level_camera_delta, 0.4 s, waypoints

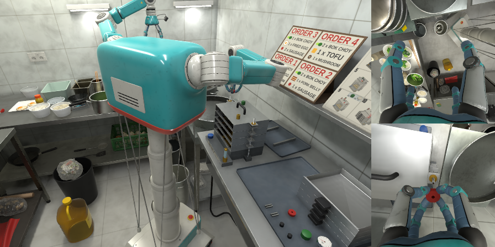R 260 460 1118, 1 100 0, 39 -1 92, 21, tips 0 -17 122, 17 0 122, 0 17 122, -17 0 122. L -207 210 1403, 0 100 0, 76 0 -65, 126, tips 0 73 123, 73 0 123, 0 -73 123, -73 0 123. Base. Camera 746, -1 52 86, 100 2 0

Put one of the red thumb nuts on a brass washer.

R498501499500500500486t500514493i479500488m500480489r521500488 L500500500 B500500500
